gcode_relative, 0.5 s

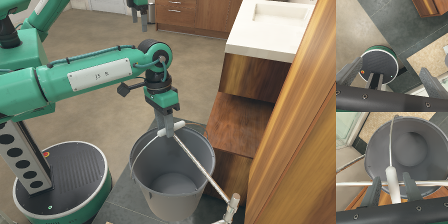R 441 -650 919, 3 -25 -97, -9 96 -25, 42. L 570 -100 1012, 0 0 -100, 0 -100 0, 110. Camera 251 -1063 1374, 33 68 -65, 90 -43 1

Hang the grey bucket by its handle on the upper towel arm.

T1 G91 G1 X-5.3 Y61.0 Z62.1 A0.2 B0.0 C0.0 S109.6
